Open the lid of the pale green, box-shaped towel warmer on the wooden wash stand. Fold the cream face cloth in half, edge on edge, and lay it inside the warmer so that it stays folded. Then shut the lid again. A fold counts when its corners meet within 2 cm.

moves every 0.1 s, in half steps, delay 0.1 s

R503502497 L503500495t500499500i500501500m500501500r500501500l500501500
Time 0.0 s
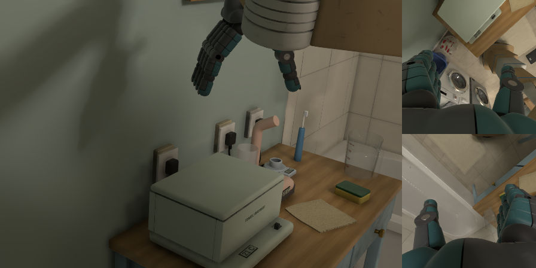C521 R713601589501600499401500485156t500404681i543593684m514593684r486593684l457593684e735563514 L530565494500600499599500515156t500597680i543407683m514407683r486407683l457407683e530521414

L507506496501494496500t500494500i500506500m500506500r500506500l500506500
L513512499503486488500t500488500i500512500m500512500r500512500l500512500
L517520506505476479500t500488500i500512500m500512500r500512500l500512500
L524528512507464469500t500489500i500511500m500511500r500511500l500511500
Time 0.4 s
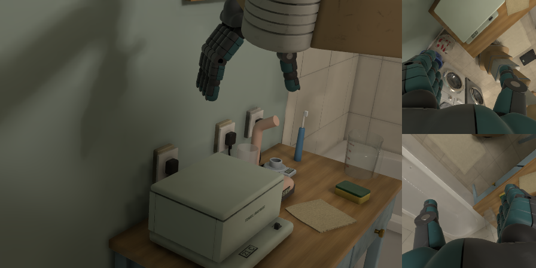C521 R714601589501600499401501485156t500404681i543593684m514593684r486593684l457593684e735563514 L532568496509600502596491526145t500587681i543417684m514417684r486417684l457417684e530522413

L529532517507456463500t500490499i500511500m500511500r500511500l500511500
R503500497 L528528521507452461500t500490499i500511500m500511500r500511500l500511500
L527524523507450461500t500490500i500511500m500511500r500511500l500511500
L525520524505450460500t500489500i500511500m500511500r500511500l500511500
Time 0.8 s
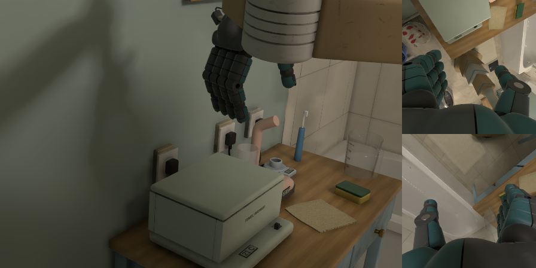C521 R713601589501600499401501485156t500404681i543593684m514593684r486593684l457593684e735563514 L538574502535592514574463556121t500576681i543429684m514429684r486429684l457429684e530525410

L524518528505450460500t500489500i500511500m500511500r500511500l500511500
L522518530503450460500t500489500i500511500m500511500r500511500l500511500
L521518532503450460500t500489500i500511500m500511500r500511500l500511500
L521518532503450460500t500489500i500511500m500511500r500511500l500511500
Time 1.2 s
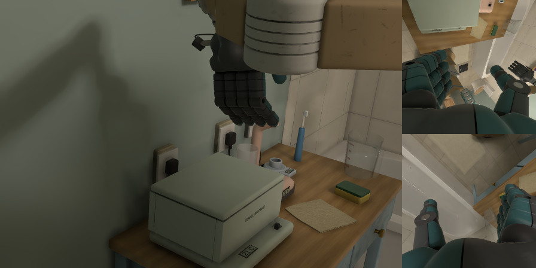C521 R713601589501600499401501485156t500404681i543593684m514593684r486593684l457593684e735563514 L542577509552580531539446575100t500567681i543441684m514441684r486441684l457441684e531528408

L521518532504450458500t500489500i500511500m500511500r500511500l500511500
L521518532504452458500t500489500i500512500m500512500r500512500l500512500
L521518532504454458500t500489500i500512500m500512500r500512500l500512500
L522520530504454456500t500489500i500512500m500512500r500512500l500512500
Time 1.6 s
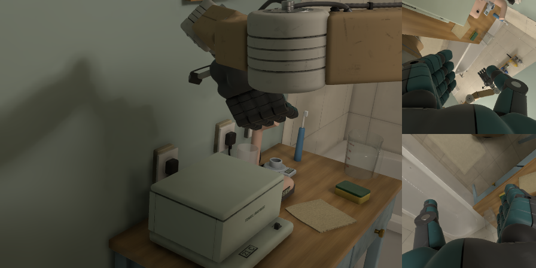C521 R713601589501600499401501485156t500404681i543593684m514593684r486593684l457593684e735563514 L547581519559558556484440579073t500555681i543455684m514455684r486455684l457455684e532535401

L521522525504454456500t500489500i500513500m500513500r500513500l500513500
L523522524505454454500t500488500i500506500m500506500r500506500l500506500
L524522520505454454500t500488500i500506500m500506500r500506500l500506500
L523522516505454454500t500488500
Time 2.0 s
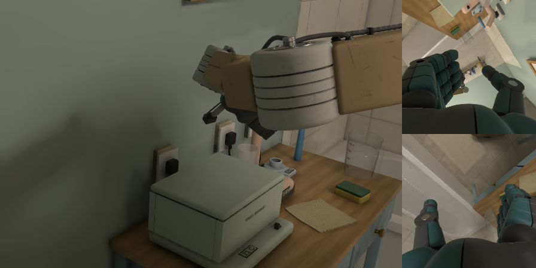C521 R713601589501600499401501485156t500404681i543593684m514593684r486593684l457593684e735563514 L551586526552536577439453564052t500543681i543466684m514466684r486466684l457466684e535546394

L522520513505456454500t500493498i500506499m500506499r500506499l500506499
L520516511505456454500t500497500i500502500m500502500r500502500l500502500
L519514508505456454500t500496499i500502499m500502499r500502499l500502499
L518510504507458454500t500497500i500499500m500499500r500499500l500499500
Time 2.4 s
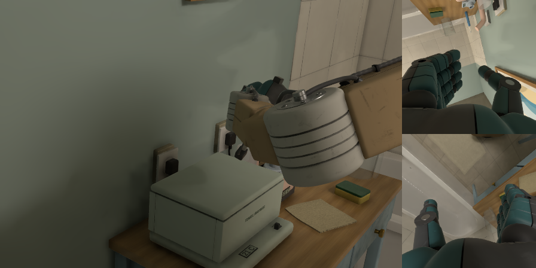C521 R713601589501600499401501485156t500404681i543593684m514593684r486593684l457593684e735562514 L554590530533518593409480536041t500537680i543470684m514470684r486470684l457470684e542560387

L516506502507458452500
L513504499505456452500
L507502496504466464500t500499500
L503498495503482480500
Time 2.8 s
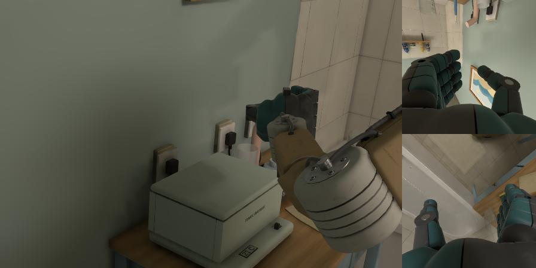C521 R714601589501600499401501485156t500404681i543593684m514593684r486593684l457593684e735562514 L556591531507507600401512506039t500535680i543469683m514469683r486469683l457469683e554576382

L499498494503480478500
L500496492507466463500
L500492490508456450500
L500490492508454447500
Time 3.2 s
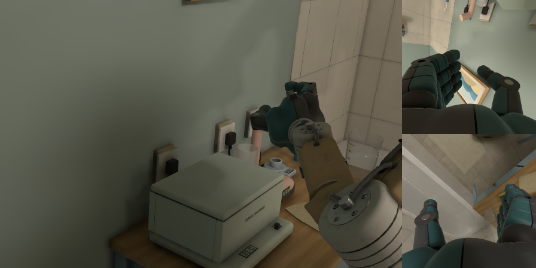C521 R713601589501600499401501485156t500404681i543593684m514593684r486593684l457593684e735562514 L556590531485504599409539484039t500535680i543469683m514469683r486469683l457469683e565587382

L498490491508454447500
L496490491511454445500
L496490491511454445500
L496492489511452445500
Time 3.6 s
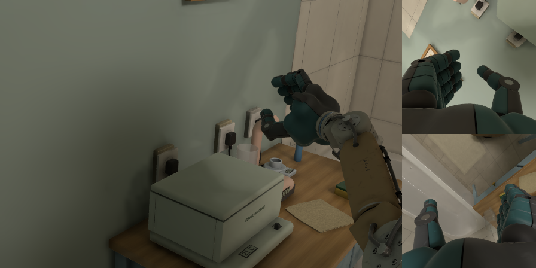C521 R714601589501600499401501485156t500404681i543593684m514593684r486593684l457593684e735562514 L554588529455511589443573462039t500534680i543469683m514469683r486469683l457469683e583602389

L499492485510452447500
L502492484510452447500
L508494481512452447500
L515496479512452447500
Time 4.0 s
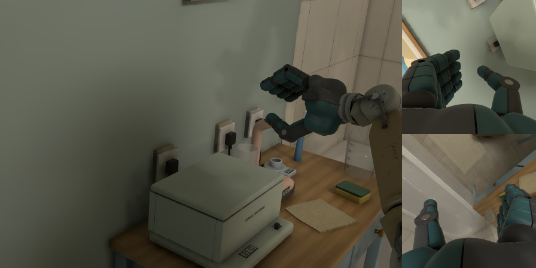C521 R714601589501600499401501485156t500404681i543593684m514593684r486593684l457593684e735562514 L553586526436526572487589457039t500534680i543469683m514469683r486469683l457469683e595609402

L522496478511454451500
L525496479510460457500
L525496483508468467500
L517498488503480478500
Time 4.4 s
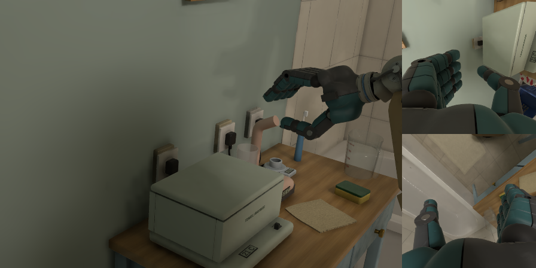C521 R714601590501600499401501485156t500404681i543593684m514593684r486593684l457593684e735563514 L558586521429546553535589469039t500534680i543469683m514469683r486469683l457469683e609611424

L510500494501490488500
hold
hold
hold
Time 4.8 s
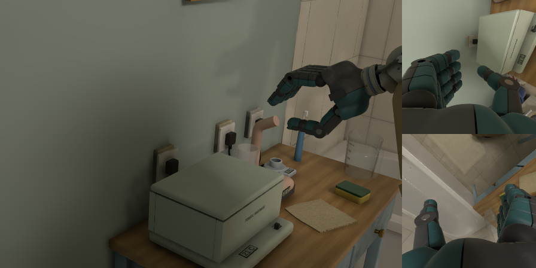C521 R714601589501600499401500485156t500404681i543593684m514593684r486593684l457593684e735563514 L559586520429550550541587471039t500534680i543469683m514469683r486469683l457469683e610611427

R500504498 L500504498
R500512498e497500505 L500512498e498508510
R501522496e497514505 L501522496e497522512
R501532496e497524505 L501534496e495532511
R501540496e497530505 L500540498e496538509
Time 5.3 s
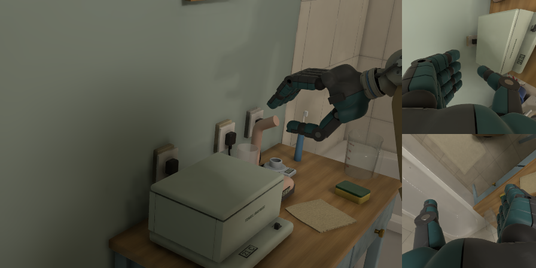C521 R714605589501600499401500485156t500404681i543593684m514593684r486593684l457593684e735567514 L559590520429550550541587471039t500534680i543469683m514469683r486469683l457469683e610615427

R501548496e497534503 L500550498e501540504
R501550496e495536503 L500552498e501540502
R501548496e495534503 L500548498e499540506
R500544498e497532505 L500542498e498538510
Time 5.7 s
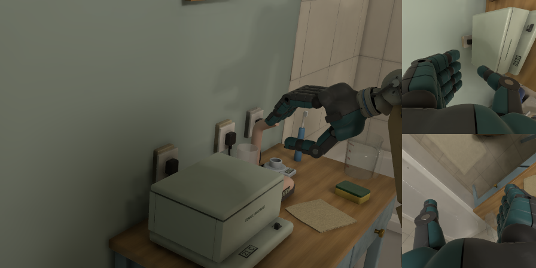C521 R714615589501600499401500485156t500404681i543593684m514593684r486593684l457593684e735577514 L559600520429550550541587471039t500534680i543469683m514469683r486469683l457469683e611625426

R500540498e497530505 L500538498e495538511
R501538496e497530505 L500538498e495538511
R501538496e497532505 L501540496e495538511
R501540496e497532505 L501542496e495540511
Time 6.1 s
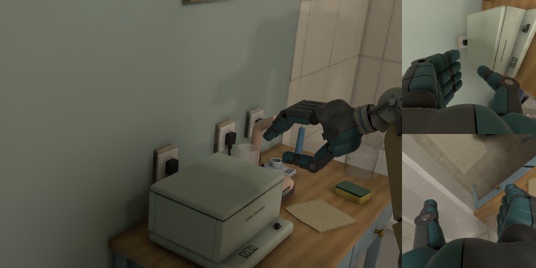C521 R714623589501600499401500485156t500404681i543593684m514593684r486593684l457593684e735584514 L559608521429550550541587471039t500534680i543469683m514469683r486469683l457469683e611631426

R501542496e497532505 L500542498e495540511
R500544498e497534505 L500544498e496538509
R500540498e497532505 L500540498e495538511
R501538496e497532505 L500540498e495538511
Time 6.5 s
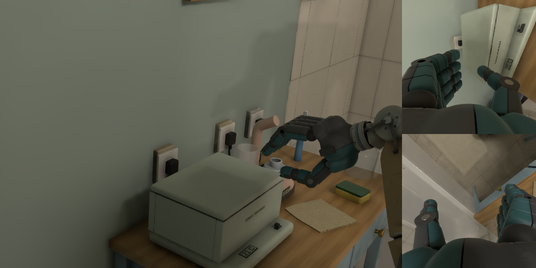C521 R714634589501600499401500485156t500404681i543593684m514593684r486593684l457593684e735595514 L559619520429550550541587471039t500534680i543469683m514469683r486469683l457469683e611643426

R501540496e497532505 L500540498e495538511
R500542498e497532505 L500540498e495538511
R500540498e496532507 L500540498e495538511
R500540498e496532507 L500540498e495538511
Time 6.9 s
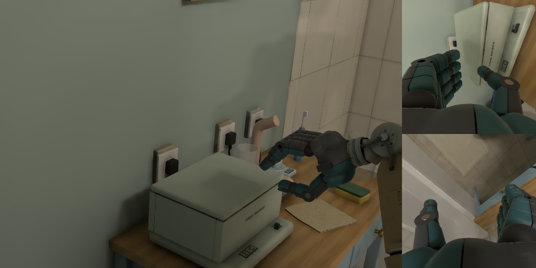C521 R714642590501600499401500485156t500404681i543593684m514593684r486593684l457593684e736605514 L559627520429550550541587471039t500534680i543469683m514469683r486469683l457469683e610652426

R500544498e496532507 L500538498e495538511
R500546498e496532507 L500538498e495538511
R501542496498500500500e496532507 L500536498e493538513
R501534496e498530510 L500528498e487536520
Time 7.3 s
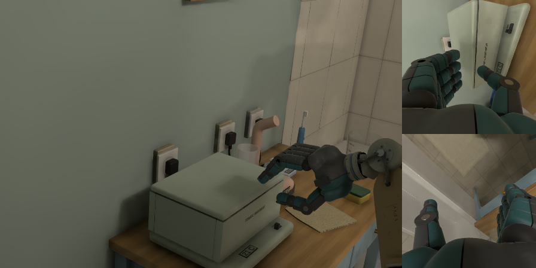C521 R714652590501600499401501485156t500404681i543593684m514593684r486593684l457593684e735614515 L559636520429550550541587471039t500534680i543469683m514469683r486469683l457469683e610660426

R500522498e498518508 L500518498e487526520
hold
hold
R501502496
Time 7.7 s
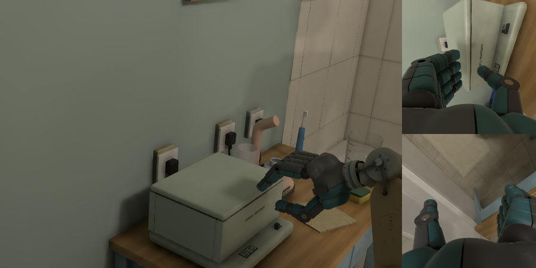C521 R714655590501600498401501485156t500404681i543593684m514593684r486593684l457593684e736617515 L559638521429550550541587471039t500534680i543469683m514469683r486469683l457469683e609664428

hold
hold
L488506509
L471510520500502500500
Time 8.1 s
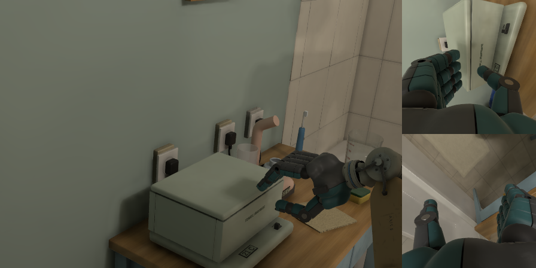C521 R714656589501600498401501485156t500404681i543593684m514593684r486593684l457593684e736617515 L559638520429550550541587471039t500534680i543469683m514469683r486469683l457469683e608664427

L462512524500504500500
L462512524
L469508519
L478504513500502500500
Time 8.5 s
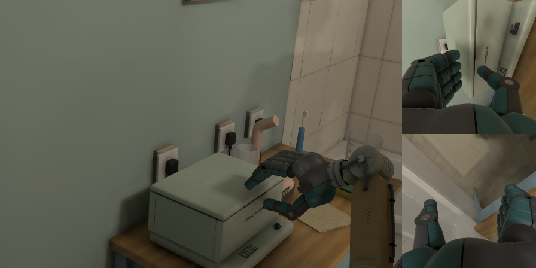C521 R714656590501600498401501485156t500404681i543593684m514593684r486593684l457593684e736617515 L550641527430550551541587471039t500534680i543469683m514469683r486469683l457469683e590659428

L485502511
L488502507
hold
L493502503
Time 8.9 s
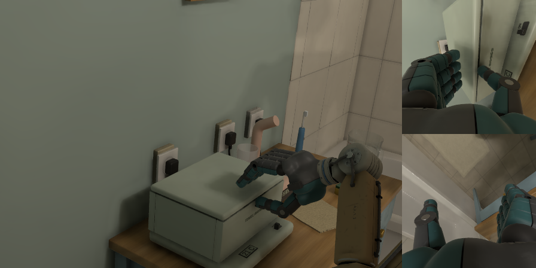C521 R714655589501600498401501485156t500404681i543593684m514593684r486593684l457593684e736617515 L548641528431551551541586470040t500535680i543469683m514469683r486469683l457469683e585658428

hold
hold
L495490503t500498500
L495474503
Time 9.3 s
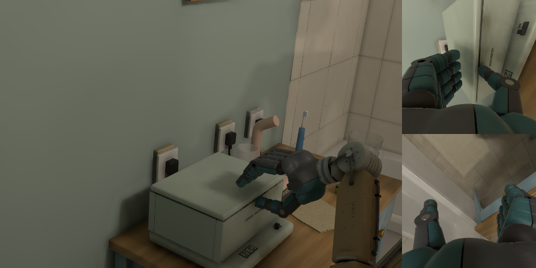C521 R714656589501600498401501485156t500404681i543593684m514593684r486593684l457593684e735617515 L548641528431551551541586469041t500536680i543469683m514469683r486469683l457469683e584657428

L493458504503500503500t500496500
L490450506t500494500
L485440511t500492499
L478434515t500492499
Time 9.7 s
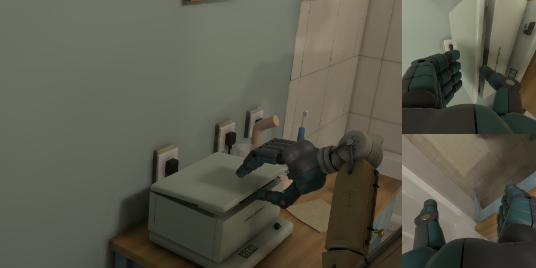C521 R714655589501600498401501485156t500404681i543593684m514593684r486593684l457593684e735617515 L547633529431551551541586469044t500539681i543469683m514469683r486469683l457469683e578653433

L468426523t500492499
L455422533t500493499
L451424536
L449424535t500496500
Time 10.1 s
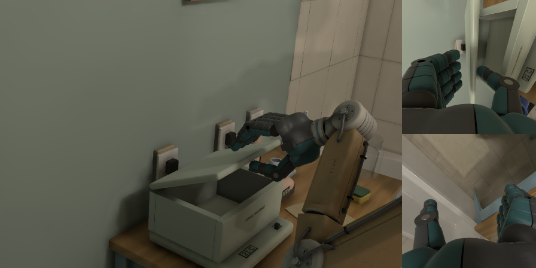C521 R714656590501600498401501485156t500404681i543593684m514593684r486593684l457593684e735617515 L541618534431551551541586470038t500533680i543469683m514469683r486469683l457469683e562639443

L444430538t500498500
L438438543
L435448548t500501500
L432454552
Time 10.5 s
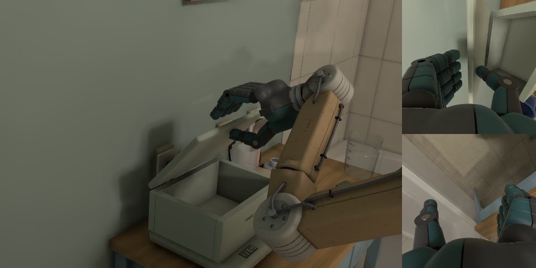C521 R714655589501600498401501485156t500404681i543593684m514593684r486593684l457593684e736617515 L528602543430551551541586470035t500530680i543469683m514469683r486469683l457469683e550621449

L433462550t500502501
L438470547t500503501
L445480541
L455488535t500503500
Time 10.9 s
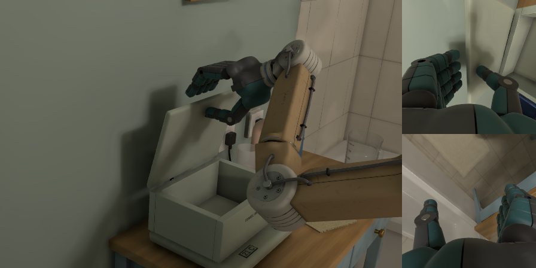C521 R714656590501600498401501485156t500404681i543593684m514593684r486593684l457593684e736617515 L511593556431551551542586470037t500532680i543469683m514469683r486469683l457469683e547609457

L465494527
L472498522
L480498516
L487500511
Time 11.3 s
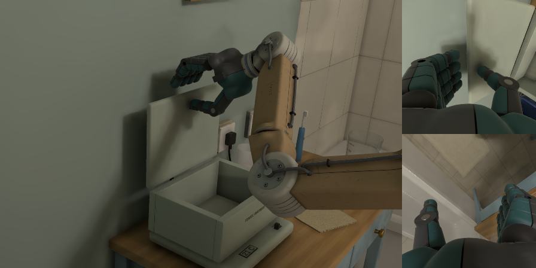C521 R714656589501600498401501485156t500404681i543593684m514593684r486593684l457593684e736617515 L503591561431551551541586470039t500534681i543469683m514469683r486469683l457469683e547607460

L495500505501502502500
L500502500
hold
hold
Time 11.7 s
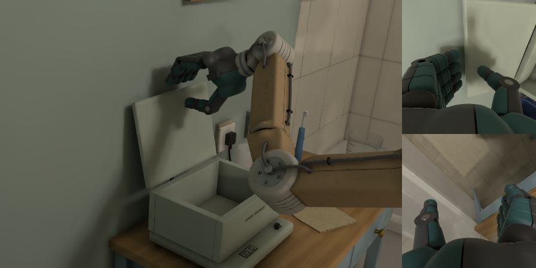C521 R714656589501600498401501485156t500404681i543593684m514593684r486593684l457593684e736617515 L500591563431550552541586470040t500535680i543469683m514469683r486469683l457469683e548607461

hold
hold
L505500497
L505500495
hold
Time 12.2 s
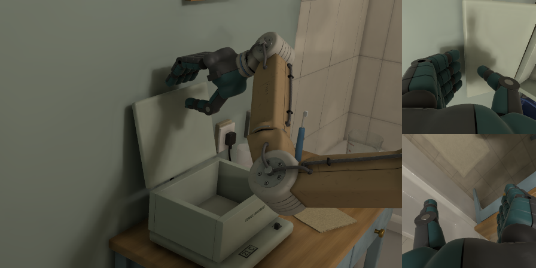C521 R714656589501600498401501485156t500404681i543593684m514593684r486593684l457593684e736617515 L501591563431550552540587470040t500535680i543469683m514469683r486469683l457469683e548607460

hold
hold
L523500483t500505500i500494500m500494500r500494500l500494500
L545504465t500511500i500489500m500489500r500489500l500489500
L563508449t500516500i500484500m500484500r500484500l500484500
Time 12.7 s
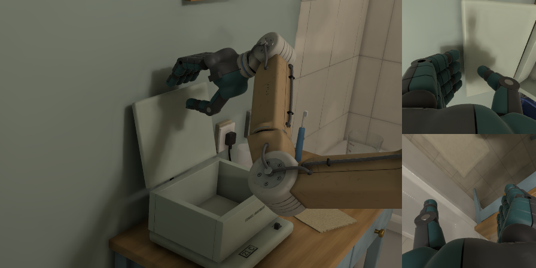C521 R714656590501600498401501485156t500404681i543593684m514593684r486593684l457593684e736617515 L504592561431550552540587470043t500536680i543466684m514466684r486466684l457466684e547609458

L575510442t500519500i500482500m500482500r500482500l500482500
L585514444499502498500
L589518453499504494500
L593522464500506490500
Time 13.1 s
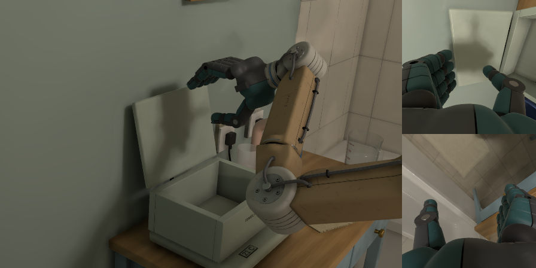C521 R714656589501600498401501485156t500404681i543593684m514593684r486593684l457593684e736617515 L521594550432550553540587470078t500552681i543448684m514448684r486448684l457448684e547615452

L597524473501510488500
L598528486501514486500t500502500
L597530496502516484500
L598532503502518482500
